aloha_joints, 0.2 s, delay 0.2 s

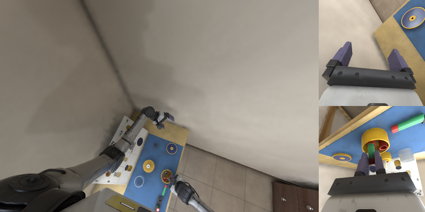R joints -4 37 -74 98 6 -36 2, 128 -104 87, 13 41 -90, -95 30 0, 17. L joints 10 2 -11 74 58 -74 34, 461 51 209, 7 -80 -59, -56 46 -69, 94. Torso joints 689. Base. Camera 216 21 1013, 39 15 -91, 35 -94 0
[0.169, 0.040, -0.192, 1.294, 1.015, -1.291, 0.600, 1.00, -0.067, 0.642, -1.290, 1.705, 0.098, -0.623, 0.041, 0.18, 0.689, 0.000, 0.000, 0.000]

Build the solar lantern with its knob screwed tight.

[0.170, 0.039, -0.192, 1.293, 1.015, -1.291, 0.600, 1.00, -0.064, 0.601, -1.291, 1.597, 0.090, -0.562, 0.033, 0.00, 0.689, 0.000, 0.000, 0.000]
